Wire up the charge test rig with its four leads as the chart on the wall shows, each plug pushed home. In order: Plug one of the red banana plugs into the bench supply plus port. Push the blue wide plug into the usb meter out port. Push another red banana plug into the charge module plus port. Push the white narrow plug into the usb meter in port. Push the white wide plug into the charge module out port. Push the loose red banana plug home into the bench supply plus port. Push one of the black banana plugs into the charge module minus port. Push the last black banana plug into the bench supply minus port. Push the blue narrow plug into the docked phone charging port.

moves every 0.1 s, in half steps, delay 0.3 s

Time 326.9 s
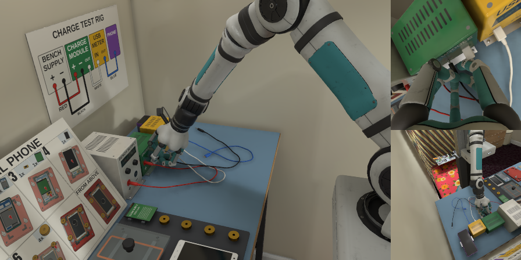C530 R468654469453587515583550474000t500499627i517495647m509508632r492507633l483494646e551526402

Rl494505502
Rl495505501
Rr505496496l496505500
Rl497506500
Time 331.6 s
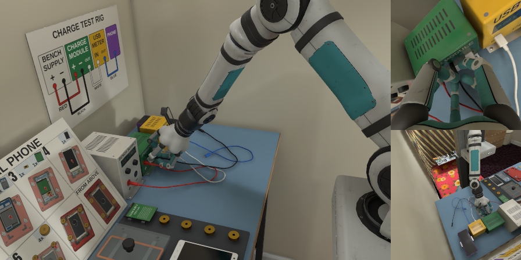C530 R465653471440577521573564475013t500499626i521493646m514517634r486515635l479493646e552526403

Ri509501503r500499500l493500502
Ri506503504m500499500l494501502
Ri503505503l494503503
Ri501506502l495505503
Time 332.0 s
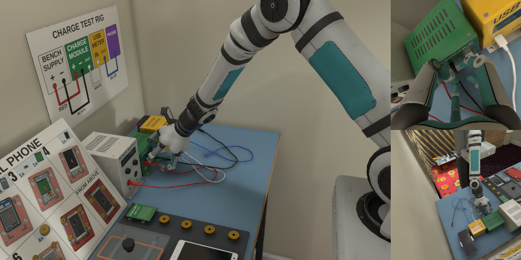C530 R465653471440577521573564475027t500499627i524491645m519525641r480525641l476491646e552526403

Ri501506502l497506502
R506506495i501505501l498506501
R512498491500500500500i501503500l499505499
R521486488i502500499l500504497
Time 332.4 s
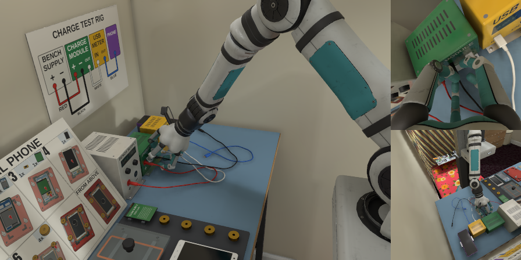C530 R465653471439577521573564475026t500499627i524493647m519525641r481524641l475492648e552526403

R531470485i502496498l500500497
R542460484i500496499m499499502r501500502l501496498
R552460481m498498503r502499503l501496501
R552468481m497497503r503498503
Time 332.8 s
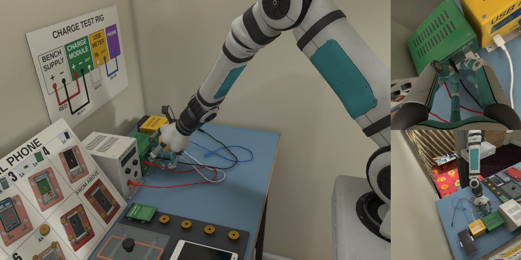C530 R466651470440577521573564475026t500499626i524497648m519525641r481524641l475497647e553524402

R534484485500500500500m498499503r502499503l500499501
Rl500499500
Rm500500502
hold
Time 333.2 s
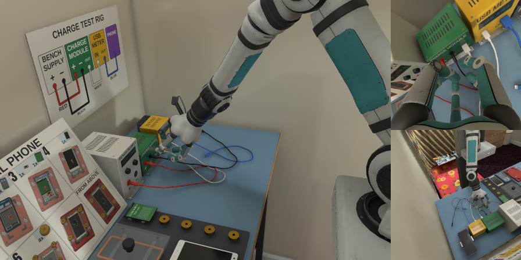C530 R475642467439577521572564475024t500499626i524493647m518523644r482524644l477493646e560516397

R508502499499500502500
R518498513499502502500
R529494534498504503500
R540490560492504504500
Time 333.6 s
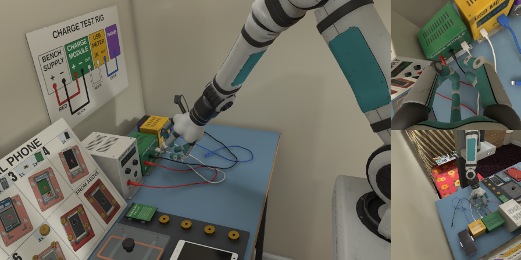C530 R477641466440577522573564475023t500499627i524493647m517523646r483523646l477493646e561515396

R552488581486502502500
R558490593484500495500
R556494599481498488500
R547504605484498481500
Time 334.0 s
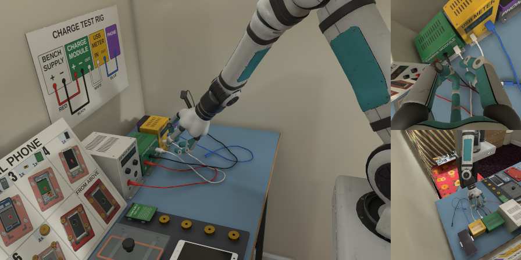C530 R481639474438576521571565472023t500499626i524493647m517523646r483523646l477492646e564516399

R540516604489498474500
R527524595493500470500
R520526584497502468500
R514526575501504468500
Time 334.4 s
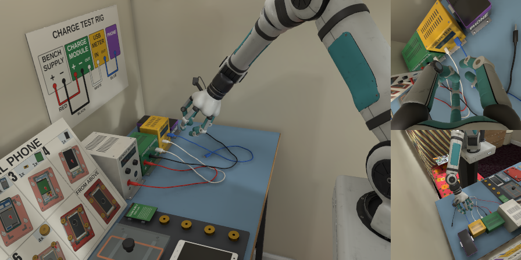C530 R493638496444582510575555464023t500499626i524493647m517523646r483523646l477492646e567525412

R512526571505506474500
R510524560507506480500
R511518543509506492500
R509510524
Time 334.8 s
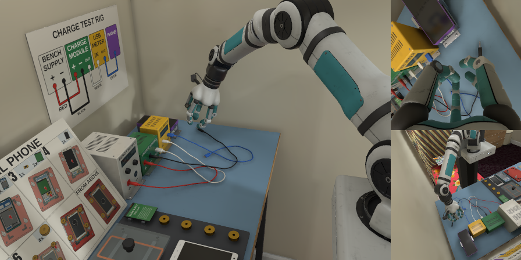C530 R498644516465593506586535462023t500499627i524493647m517523646r483523646l477492646e563542424

R507504508
R504502498
R502498494
hold
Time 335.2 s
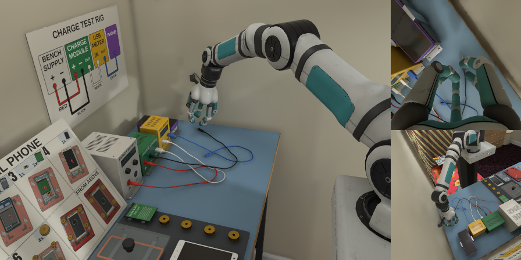C530 R500648527473596511587529459023t500499626i524493647m517523646r483523646l477492646e561554429

hold
hold
R502498494
R500498493
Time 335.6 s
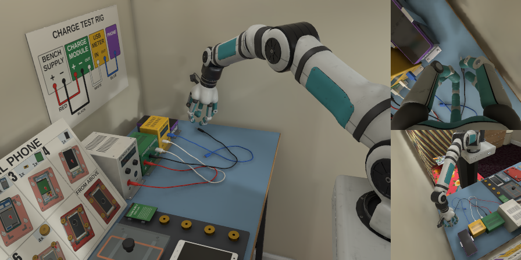C530 R500649528473596512587529460023t500499626i524493647m517523646r483523646l477492646e561555429

hold
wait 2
R502514497500504500500
R500530500498506496500
R502542497496506495500
